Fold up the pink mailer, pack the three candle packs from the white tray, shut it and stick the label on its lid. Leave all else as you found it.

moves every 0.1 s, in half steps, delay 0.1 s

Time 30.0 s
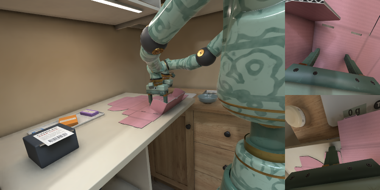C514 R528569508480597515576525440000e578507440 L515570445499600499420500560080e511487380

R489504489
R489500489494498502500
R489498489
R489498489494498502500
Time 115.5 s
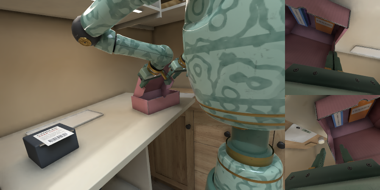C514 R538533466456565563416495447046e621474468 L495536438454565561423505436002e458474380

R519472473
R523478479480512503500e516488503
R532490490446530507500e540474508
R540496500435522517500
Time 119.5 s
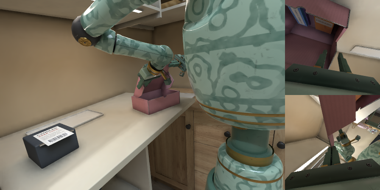C514 R535513462419500442547559434002e640488462 L495536438454565561423505436036e458475380

L502496496
L511484483e497520486
L519472471e497540472
L512472469498500498500e492536466
L495478472496502496500e484518459
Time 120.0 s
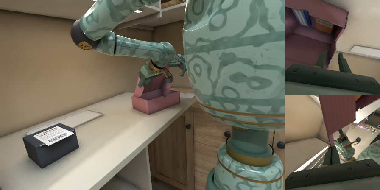C514 R536513462419500442547559434002e641488462 L497533435454565561423505436036e457479377

L456488468485506489500e454478428
R502502498 L424496462473510481500
R504508492506500504500 L416498466469512474500
R511518483512500509500 L427498484468512470500
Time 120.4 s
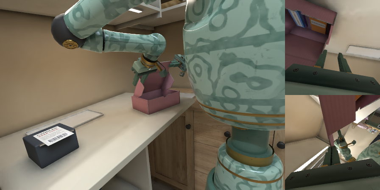C514 R536514462419500442547559434002e641489462 L489530427462575554421504439036e448475362

R519530475521500515500 L445502521470508469500
R521538471525500519500 L459508556475506471516
R523544471527500521500 L462518578479504473500
R521548473529500521500 L462524586479504477524
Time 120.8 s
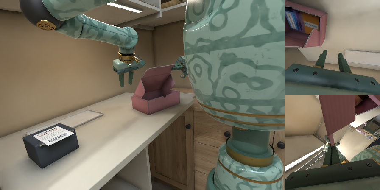C514 R539519456418500442540573444002e645492459 L475531431485591537419510443040e444465352

R519550473531500520500 L476524583481504481500
R519554475529500521500 L496524576485502487513
R517556479529500521500 L520526577488502491500
R513556481531500520500 L538526580488504493511
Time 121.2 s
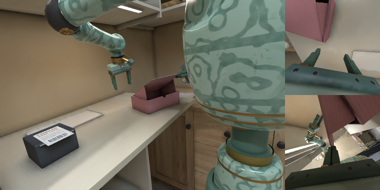C514 R543530450419499442526589462002e647499454 L470536449500597524419515443077e449467368

R511558485533500522500 L550530576488504495500
R509556488535500524500 L559534567490502497505
R504536494539500526500 L571540560492502496500
R500514498543502528500 L577544552494502496503
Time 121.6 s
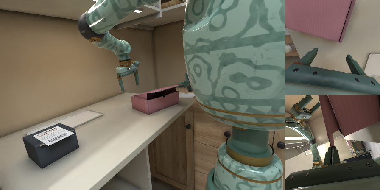C514 R546542447419499441509599486002e645505449 L480543466507599515419514443093e463471388

R496494504546502530500 L570546540496502498500
R491478512546500532500 L556544529496502500500
R485470519548500534500 L535538510
R481468523550500536500 L520530493
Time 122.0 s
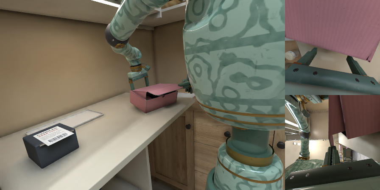C514 R545542448419500442487597519002e645507448 L494552476510599511419514443096e481478401

R479470525550502536500 L511518481e490502493
R479476527550502536500 L511508479
R483488525550502536500 L509502488
R485498521544502530500
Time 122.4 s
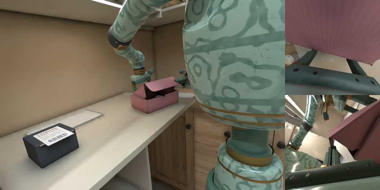C514 R541536454419500441463577552002e641506449 L497556474509599511419514443096e481479400

R493498510517502511500
R502492496485502489500
R507482488452502466500
R511476485429500452500
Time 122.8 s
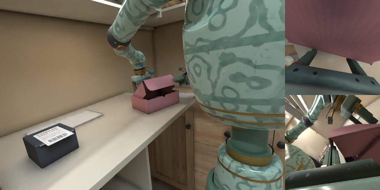C514 R540535456419500442457567560002e639506450 L497557473509599511419514443096e480479400

R511474487440500459500
R510476492463500474523
R512482497481498487500
R518486507494498496528e514484509
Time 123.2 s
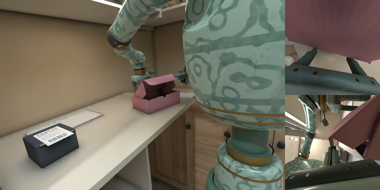C514 R542530454418500442482595525003e645503451 L497557473509599511419514443096e480479400

R527492515502500502500
R533496520508500506510
R521494521521500515500
R505494520533500524515 L500498498
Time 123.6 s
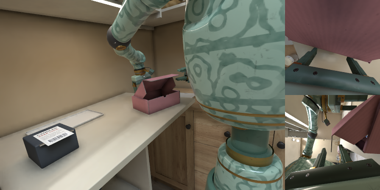C514 R547528457418500442482595525041e648500452 L497557473509599511419514443096e480479400

R493494520548498534500
R489494525558500539515
R487492527562500543500
R487494527562500543513
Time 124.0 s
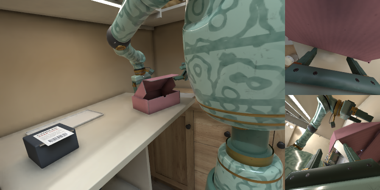C514 R547527462419500442461574555071e645501453 L497556473509599511419514443096e480479400

R487494523552500537500
R489494517539500528500
R494496508523500515500
hold
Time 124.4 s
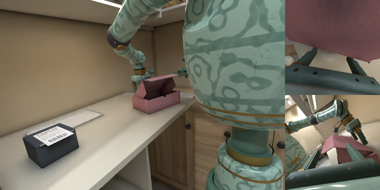C514 R544526467419500442445534577084e640502453 L497556473509599511419514443096e480479400

hold
R500500498
R496500496
R477502483498500498500 L504498502
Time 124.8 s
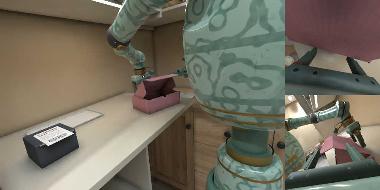C514 R544526468419500442445530578084e639502453 L497556473509599511419514443096e480479400

R454504466498498498500 L508496504500502500500
R442504457498498498500 L508496502
R442504455500500500495 L506498502
R460512464510500507500 L504498502
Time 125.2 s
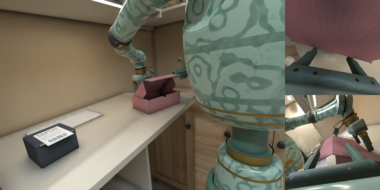C514 R532527459419500441444532577079e633505452 L499556474509599510418514444096e481479401

R481524475525500517490
R493528488541500528500
R496522498554500537489
R496520502554500537500
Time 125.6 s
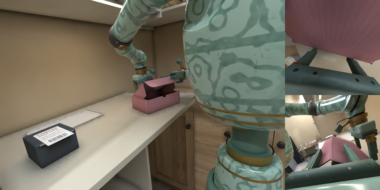C514 R529531456419500441441503581059e630508449 L499556474509599511418514444096e481479401

R496520504550500536492
R498522504548500536500
R500522502546502532494
R500514500529502519500
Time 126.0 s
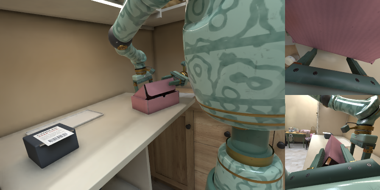C514 R529536456419500441446458573046e627510448 L499556474509599511419514443096e481479401

R500506502512500507494 L504500498
R500510500508500506500
R502518498510500507500
R506522494504500502500
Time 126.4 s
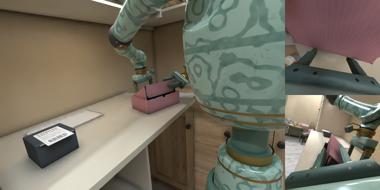C514 R529538456419500441450446568041e626511447 L499556474509599511419514443096e481479401

R506522492492502492500
R508518492475502481500
R509516490461500472514
R511514487452500466500
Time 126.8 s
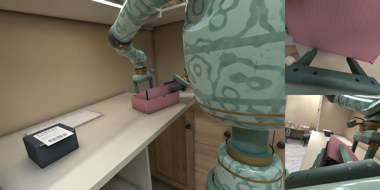C514 R530542454419500441447458573042e626512445 L499556474509599511419514443096e481479401

R511516485452502466523 L502500498500502500500
R511518487465500474500
R507520490479500483500
R504518494488500491500
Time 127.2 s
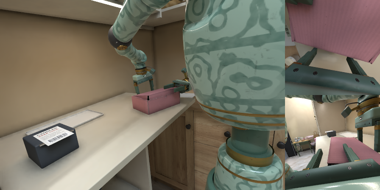C514 R533546451419500441441493581067e628513444 L499556474509599511418514444096e481479401

R502516498490500493500
R502512500
R502510500
hold
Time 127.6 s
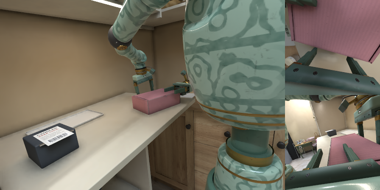C514 R533549451419500441441500581067e627513444 L499556474509599511418514444096e481479401

hold
hold
hold
R500488498 L487466511502504502500
R500472500 L467434518505510510478
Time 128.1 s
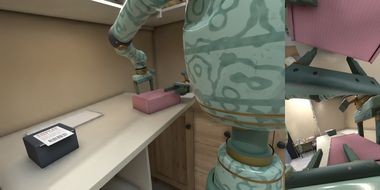C514 R533549451419501441441499581067e627513444 L499555474509599511418514444096e481479401

R500464502 L440428495513528525500
R500472502496500494500 L422442466522546541479
R500480504483500483500 L425460442522552543500
R504484508472502469497e517478519 L440478425516550541495
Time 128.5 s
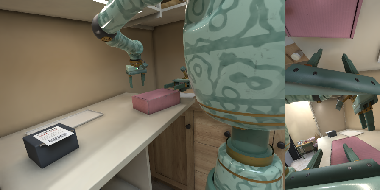C514 R533543451419502441441505581066e631512445 L485541471491597523405499468064e469470395

R511488513462504456500e523472525 L457488410512546541500
R515488519453506444496 L467490398510544544496
R515490519447510437500 L470494383508542544500
R513490521444516431496 L474494377506536542500e455492410
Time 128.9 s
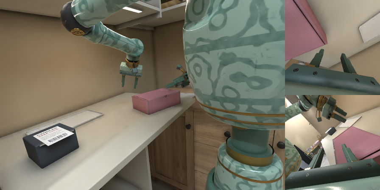C514 R535540455420513442454549574060e635507450 L476538450472588539405469502055e453466376

R513492523446520429500 L474496379502528538500
R517492527448524429496 L472498385502522534495
R517494527454526432500 L466502392502512530500
R515494525465526438495 L461504396501502526500
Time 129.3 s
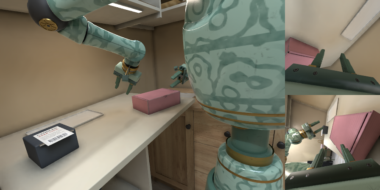C514 R539538461425537446510588546052e640494459 L469536421456575549421442519050e444466350

R513496523477524445500 L457506396499496526500
R511496523490520454496 L454508392497494528495e498506428
R509498524504512462500 L456510388496490530500
R507498522516504467495 L458512384494488530500e508518425
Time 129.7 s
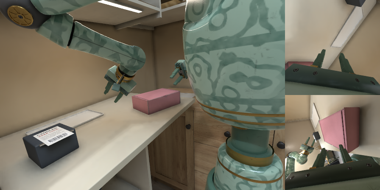C514 R541538465433556452545583534043e641486463 L461537401442566547432428517045e443467337

R505498522522500467500 L460516380492488532500e512522425
R505500526526500463494 L464516378492488534495e515520435
R503500526528500461500 L468514379492488532500
R503500528528500459495 L474514385492488530500
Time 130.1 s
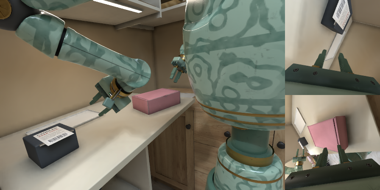C514 R542538471451580464565561546032e636475468 L453540374423552538450415517040e445471321

R503500526528500461500 L479514395491488528500
R503498522526500465495 L481512405491488526500
R503498518521500471500 L484510423493490520500
R501500514515500479500 L489508444497494514500
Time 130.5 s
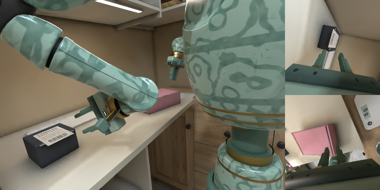C514 R543538477476595483577530556022e625463471 L448543352412537529468407519040e448474314

R500500508507500488500 L494504470498496508500
hold
hold
L500498500
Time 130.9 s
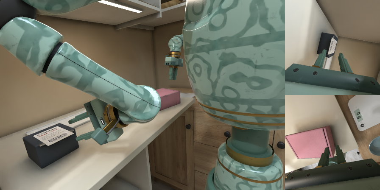C514 R543539478483598487579521557022e619460471 L447544346409533526472406520040e449476312

L496500498
L476510503
L456518508500502500496
L450518511
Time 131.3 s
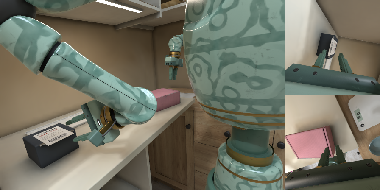C514 R543538478483598487579521557022e619460471 L444545347409533526472406519040e449475312

L452518510
L458516510
L468512510
L484506505
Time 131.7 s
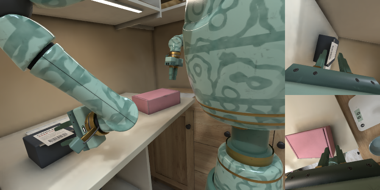C514 R543539478483598487579521557022e619460471 L433549349409533527472406520036e448472313

hold
hold
L500500500500500500480
L500500500
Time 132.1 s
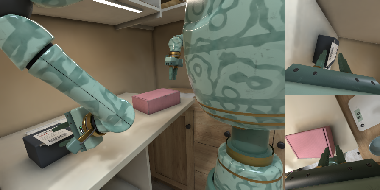C514 R543539478483598487579521557022e619460471 L432550349409533527472406520036e448472313

hold
hold
L500498500500500500484
hold
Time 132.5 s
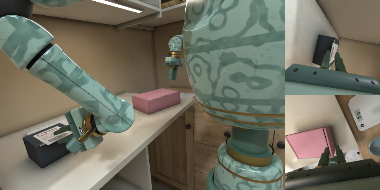C514 R543539478483598487579521557022e619460471 L432550349409533527472406520003e448472313

L502502498
L502504498
hold
hold
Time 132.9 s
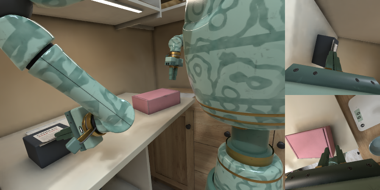C514 R543539478483598487579521557022e619460471 L432549350409531527473406520000e448472313

L502494498
L500482498
L500468500
L502458500
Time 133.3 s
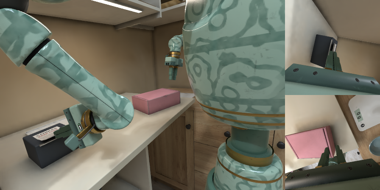C514 R543539478483598487579521557022e619460471 L432546349409532527472406520000e448470311

L500444500
L502438506500502500500
L520456531502508502500
L539478560502516502500
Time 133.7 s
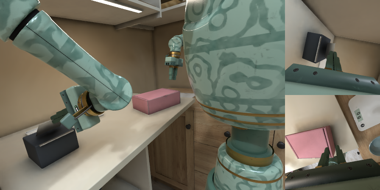C514 R543538478483598487579521557022e619460471 L433535351410533528472406520000e450461304

L557490589500522500500
L567494605498528500500
L565496597496532498500
L556496581496532494500
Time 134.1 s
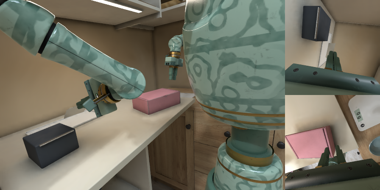C514 R543539478483598487579521557022e619460471 L445533371416533544476406526000e448468311

L552496573496536492500
L550498570495540490500
L549498566496542492500
L549496564498546494500
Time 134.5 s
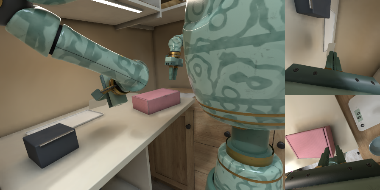C514 R543539478483598487579521557022e619460471 L456532387433540563479409535000e446470316

L549496562502548496500
L549498558506546498500
L549500560508546502500
L549500562508544506500
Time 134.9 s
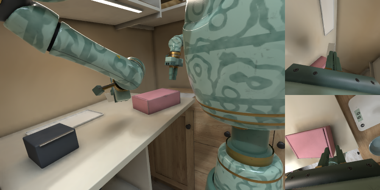C514 R543538478483598487579521557022e619460471 L467532401459539582490408539000e446468317

L549500562510542507500
L551500563510540509500
L556500569505540510500
L560502575498542506500
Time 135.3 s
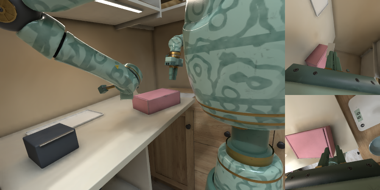C514 R543539478483598487579521557022e619460471 L480532418488531594510406533000e444471327

L562502577494548504500
L560504579492550502500
L558504579492552500500e498486576
L556504575494550496500e502492574
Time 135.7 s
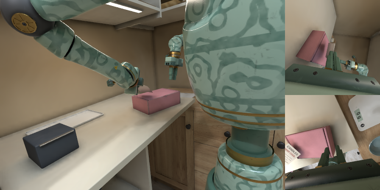C514 R543539478483598487579521557022e619460471 L492532433518535592522407531000e444471337

L543502558496540496500e507502556
L530502541498530496500e508512534
L524502533500526496500e510516530
L522504533502522496500e510506542
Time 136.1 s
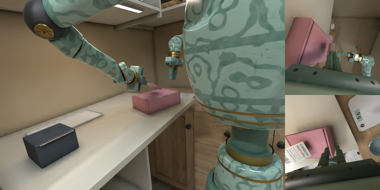C514 R543539478483598487579521557022e619460471 L501533446544535582528407525000e445471350

L524504537504522496500e513488563
L519502527502518496500
L510500509
L502498500500502500500
